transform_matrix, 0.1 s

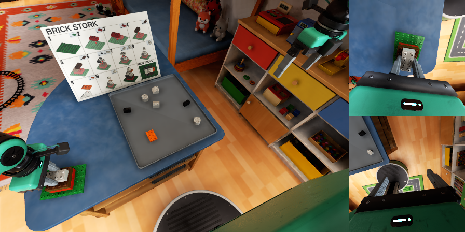R 422 -331 306, 0 0 -100, 0 -100 0, 110. L 434 443 72, 0 0 -100, -98 18 0, 31. Base. Camera 199 184 607, 49 -27 -83, -37 -92 8
right matrix: 1.000 0.000 -0.002 0.422 0.000 -1.000 -0.001 -0.331 -0.002 0.001 -1.000 0.306; gripper: 0.110
left matrix: -0.183 -0.983 0.001 0.434 -0.983 0.183 -0.004 0.443 0.004 -0.002 -1.000 0.072; gripper: 0.031
base: 0.000 0.000 0.000

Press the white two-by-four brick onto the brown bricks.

left matrix: -0.183 -0.983 0.000 0.434 -0.983 0.183 -0.004 0.443 0.004 -0.001 -1.000 0.069; gripper: 0.020
